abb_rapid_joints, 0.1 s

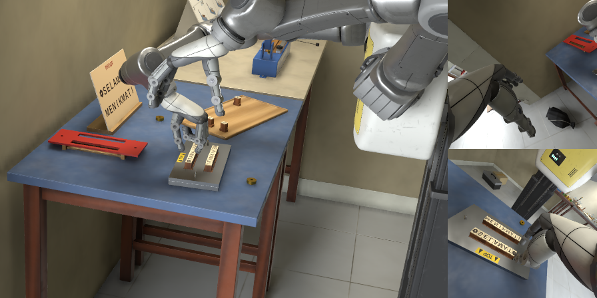R joints 81 21 -85 62 -59 99 52, 522 23 77, -4 0 -100, -100 -4 4, 12, tips 15 31 134, 17 71 136, 7 47 80, -11 44 71. L joints 34 134 -27 144 94 -40 53, 446 400 332, 0 0 -100, -100 0 0, 104, tips 9 10 133, 25 -112 135, 6 -113 135, -11 -113 131. Torso joints 679. Base. Camera 152 1683 815, 15 -90 -40, -97 -21 9
T_ROB_R: MoveAbsJ [81.4,20.9,-84.9,61.7,-59.2,99.1,52.5], vmax, fine, tool0;
T_ROB_R: g_MoveTo 12.1;
T_ROB_R: Set_thumb [15.3,30.8,133.9];
T_ROB_R: Set_index [16.7,70.8,135.7];
T_ROB_R: Set_middle [6.6,47.3,79.9];
T_ROB_R: Set_ring [-11.1,43.6,70.8];
T_ROB_L: MoveAbsJ [33.8,133.7,-26.8,143.9,94.1,-40.4,53.0], vmax, fine, tool0;
T_ROB_L: g_MoveTo 103.7;
T_ROB_L: Set_thumb [8.8,10.0,133.1];
T_ROB_L: Set_index [24.9,-112.5,134.8];
T_ROB_L: Set_middle [6.5,-112.6,135.3];
T_ROB_L: Set_ring [-11.3,-113.2,131.3];
Set_torso [678.6];
Set_base [0.0,0.0,0.0];

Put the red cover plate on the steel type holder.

T_ROB_R: MoveAbsJ [81.4,20.8,-85.0,61.6,-59.2,99.2,52.6], vmax, fine, tool0;
T_ROB_R: g_MoveTo 12.0;
T_ROB_R: Set_thumb [15.6,31.3,134.7];
T_ROB_R: Set_index [16.6,70.2,135.2];
T_ROB_R: Set_middle [6.5,46.9,79.7];
T_ROB_R: Set_ring [-11.1,43.7,70.5];
T_ROB_L: MoveAbsJ [34.0,133.8,-27.3,143.8,94.2,-40.1,52.7], vmax, fine, tool0;
Set_base [-0.1,2.4,0.5];
